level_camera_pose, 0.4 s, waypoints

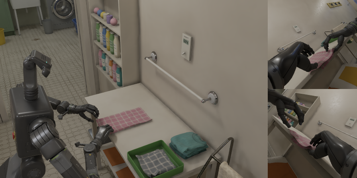R -196 1092 1341, 30 61 73, 23 -79 57, 19, tips 15 32 124, 21 66 126, 4 66 125, -12 64 121, -27 67 110. L -280 1053 1441, 76 62 -22, -59 79 17, 38, tips 15 -21 124, 21 -73 126, 4 -74 125, -13 -75 122, -28 -77 109. Base. Camera 1841, -1 50 86, 100 2 0
R451773585530561573523421557019t500500500i500500500m500500500r500500500l500500500 L430763610576562478441579517038t500500500i500500500m500500500r500500500l500500500 B500500500

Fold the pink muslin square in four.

R444772580530562573524422557042t500487500i500508500m500509500r500511500l500511499 L436759616573567483435575515029t500493499i500505499m500504499r500505500l500504500
